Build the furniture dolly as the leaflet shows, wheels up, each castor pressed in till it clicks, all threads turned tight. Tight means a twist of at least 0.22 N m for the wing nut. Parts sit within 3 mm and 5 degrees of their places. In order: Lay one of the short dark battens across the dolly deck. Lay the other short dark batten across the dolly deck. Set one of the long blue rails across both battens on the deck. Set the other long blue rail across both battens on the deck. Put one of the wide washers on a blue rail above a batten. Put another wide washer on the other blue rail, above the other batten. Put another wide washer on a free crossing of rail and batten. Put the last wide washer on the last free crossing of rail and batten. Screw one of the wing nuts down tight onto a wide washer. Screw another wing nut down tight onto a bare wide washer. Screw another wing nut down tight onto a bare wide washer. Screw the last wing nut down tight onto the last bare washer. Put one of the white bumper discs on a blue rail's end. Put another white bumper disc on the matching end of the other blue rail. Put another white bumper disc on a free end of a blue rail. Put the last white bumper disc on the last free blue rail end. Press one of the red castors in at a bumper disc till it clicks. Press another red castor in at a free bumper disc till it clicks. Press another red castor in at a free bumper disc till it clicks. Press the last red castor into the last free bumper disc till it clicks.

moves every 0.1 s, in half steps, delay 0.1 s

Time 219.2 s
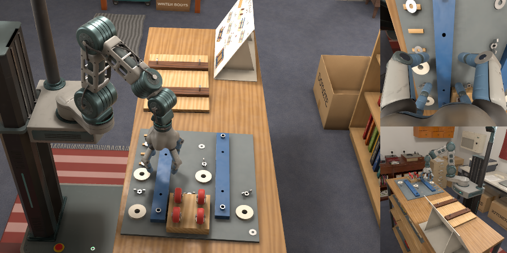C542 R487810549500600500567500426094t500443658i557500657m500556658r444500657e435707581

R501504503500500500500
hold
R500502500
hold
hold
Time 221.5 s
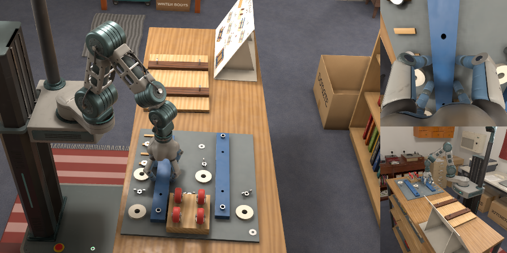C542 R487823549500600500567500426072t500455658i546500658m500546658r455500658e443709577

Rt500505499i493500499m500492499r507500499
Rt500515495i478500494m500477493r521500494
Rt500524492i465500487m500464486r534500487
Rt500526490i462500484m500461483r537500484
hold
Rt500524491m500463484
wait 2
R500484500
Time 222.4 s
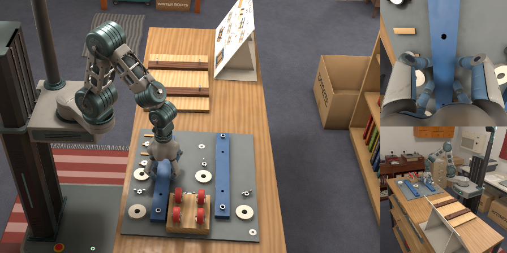C542 R487823549500600500567500426066t500458656i543500657m500543657r458500657e443709577

R499464502
R501440510
R504422524
R511418554
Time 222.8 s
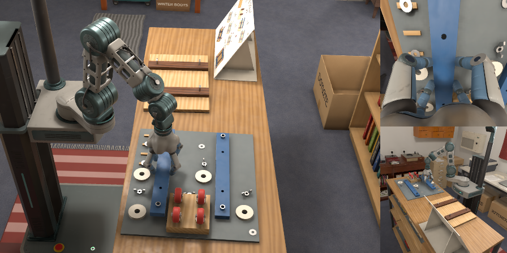C542 R487811551500600500567500426066t500458656i543500657m500543657r458500657e436707583

R514426582
R515444610
R513462625500498500500
R508480633e464506541
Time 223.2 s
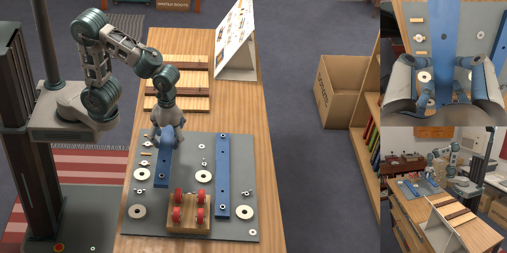C542 R490798573500600500567500426066t500458656i543500657m500543657r458500657e427707595

R503492637e471506531
R498498637502498501500
R497500638
R494502639
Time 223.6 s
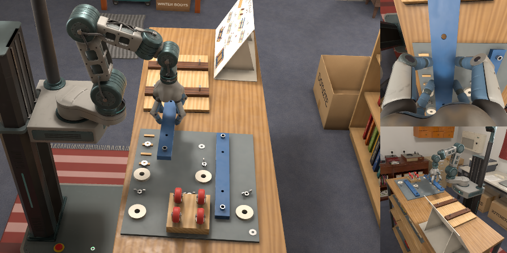C542 R490796601500600499567499426066t500458656i543500657m500543657r458500657e422708601

R491502637502498501500
R488502637
R486502638
R482504636500498500500
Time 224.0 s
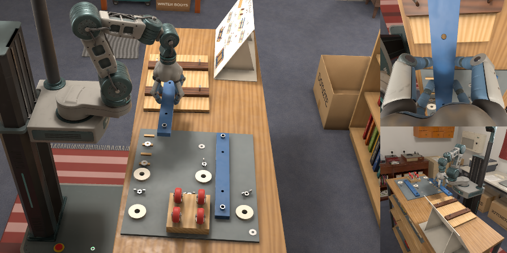C542 R488796630500600499568500427066t500458656i543500657m500543657r458500657e423709608

R478504635
R475506636503496499500
R473508635
R470516633
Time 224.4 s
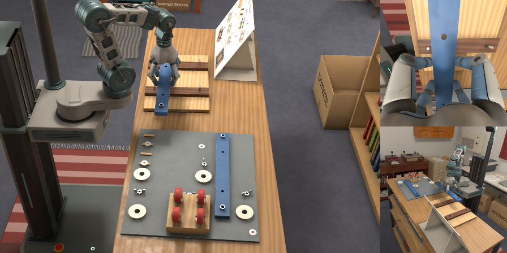C542 R482797659500600500569500428066t500458656i543500657m500543657r458500657e429708618

R468524629e536492566
R465530622502498501500
R466534609
R473528580
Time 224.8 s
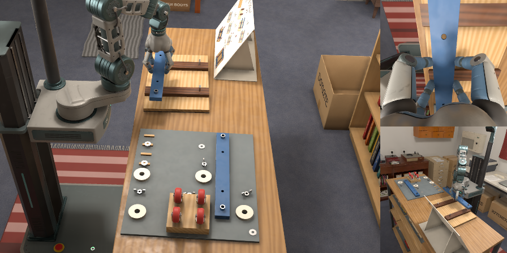C542 R475803684500600499570500428066t500458656i543500657m500543657r458500657e436706634

R482520550
R492510521
R498504506
Rt500523493i463501484m501463484r536501485
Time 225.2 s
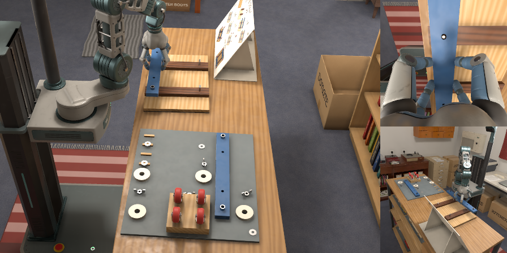C542 R473806691500600500570500428066t500458656i543500657m500543657r458500657e437706639

hold
R500502500
hold
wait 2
R501508498498498499500
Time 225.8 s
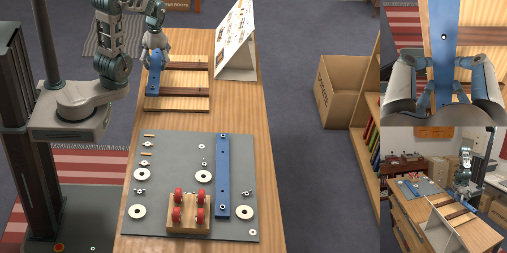C542 R473806691500600500570501428066t500458657i543500657m500543657r458500657e437706639

R501514498
R500518500
R498518499
R498516499
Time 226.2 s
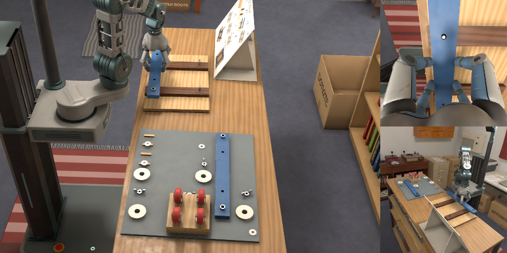C542 R473809691500600500570500429066t500458657i543500657m500543657r458500657e438706641

R500514500
hold
Ri463501484m501463484r536501485
Ri463501484m501463484r536501485
